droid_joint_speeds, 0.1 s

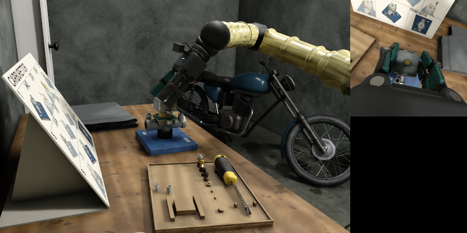R joints 120 64 73 128 73 61 54, 711 -220 966, 66 20 -72, 28 -96 -1, 55. Torso joints 449. Camera 746 655 1164, -8 -96 -28, -100 8 1

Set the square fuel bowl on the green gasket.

[-0.03, -0.01, -0.03, 0.02, -0.07, -0.03, 0.04, 0.59, 0.000]
